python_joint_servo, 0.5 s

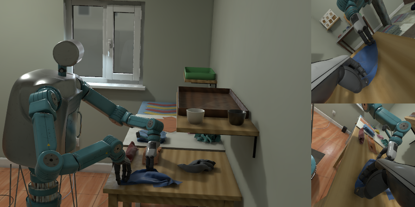R joints 30 49 -36 121 63 -65 -20, 416 -169 15, 0 0 -100, 42 91 0, 23, tips 15 26 125, 21 65 125, 4 63 125. L joints 64 10 -59 69 74 -67 -46, 531 -25 12, -1 -1 -100, -2 100 -1, 0, tips 16 -42 120, 21 -56 123, 4 -59 123. Torso joints 225. Base. Camera 613 -1772 710, -4 98 -21, 100 4 4
right.servo_j([0.522, 0.851, -0.629, 2.107, 1.096, -1.141, -0.343])
right.gripper.move(0.023)
right.move_thumb(0.015, 0.026, 0.125)
right.move_index(0.021, 0.065, 0.125)
right.move_middle(0.004, 0.063, 0.125)
left.servo_j([1.123, 0.182, -1.036, 1.213, 1.300, -1.178, -0.801])
left.gripper.move(0.000)
left.move_thumb(0.016, -0.042, 0.120)
left.move_index(0.021, -0.056, 0.123)
left.move_middle(0.004, -0.059, 0.123)
torso.move(0.225)
base.move(0.000, 0.000, 0.000)

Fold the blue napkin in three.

right.servo_j([0.522, 0.838, -0.636, 2.095, 1.089, -1.133, -0.348])
right.gripper.move(0.005)
right.move_thumb(0.015, 0.036, 0.124)
right.move_index(0.021, 0.057, 0.125)
right.move_middle(0.004, 0.053, 0.125)
left.servo_j([1.122, 0.170, -1.041, 1.194, 1.296, -1.174, -0.806])
left.move_thumb(0.017, -0.051, 0.118)
left.move_index(0.021, -0.048, 0.121)
left.move_middle(0.004, -0.056, 0.123)
